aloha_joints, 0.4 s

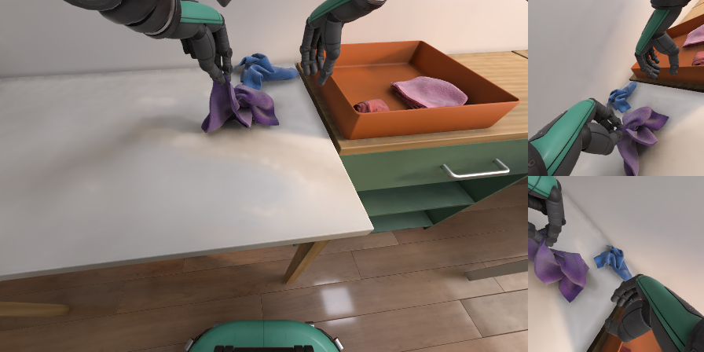R joints 113 42 -71 97 74 -80 32, 636 -104 908, -1 -1 -100, 93 37 -1, 30, tips 15 24 124, 21 69 125, 4 69 125, -12 70 121, -28 72 109. L joints -33 131 72 118 71 -57 64, 592 79 919, 22 -8 -97, -94 27 -23, 0, tips 17 -46 122, 24 -56 126, 4 -49 123, -10 -43 56, -22 -42 51. Torso joints 82. Base. Head 0 32. Camera 245 0 1088, 60 0 -80, 0 -100 0
[-0.584, 2.289, 1.249, 2.064, 1.234, -1.000, 1.109, 0.00, 0.017, -0.046, 0.122, 0.024, -0.056, 0.126, 0.004, -0.049, 0.123, -0.010, -0.043, 0.056, -0.022, -0.042, 0.051, 1.976, 0.725, -1.235, 1.687, 1.290, -1.390, 0.564, 0.31, 0.015, 0.024, 0.124, 0.021, 0.069, 0.125, 0.004, 0.069, 0.125, -0.012, 0.070, 0.121, -0.028, 0.072, 0.109, 0.082, 0.000, 0.000, 0.000, -0.001, 0.559]

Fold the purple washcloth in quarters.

[-0.527, 2.208, 1.284, 2.027, 1.317, -0.903, 0.925, 0.00, 0.019, -0.071, 0.108, 0.019, -0.037, 0.117, 0.005, -0.038, 0.116, -0.010, -0.043, 0.055, -0.022, -0.042, 0.051, 1.976, 0.725, -1.235, 1.687, 1.290, -1.390, 0.564, 0.31, 0.015, 0.025, 0.124, 0.021, 0.069, 0.125, 0.004, 0.069, 0.125, -0.012, 0.070, 0.121, -0.028, 0.072, 0.109, 0.082, 0.000, 0.000, 0.000, -0.001, 0.559]
